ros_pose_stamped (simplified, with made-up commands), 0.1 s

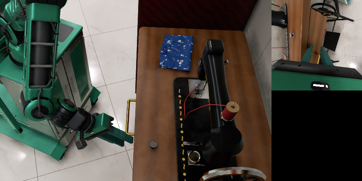R 789 -255 769, 66 25 -71, -66 -26 -70, 35. Camera 968 -622 1697, -21 52 -83, 92 40 2
pose: {position: {x: 0.7888, y: -0.2550, z: 0.7692}, orientation: {x: -0.764, y: 0.521, z: -0.216, w: 0.312}}
gripper: {position: 0.0350}

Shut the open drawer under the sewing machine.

pose: {position: {x: 0.7767, y: -0.2605, z: 0.7842}, orientation: {x: -0.764, y: 0.521, z: -0.213, w: 0.316}}
gripper: {position: 0.0403}
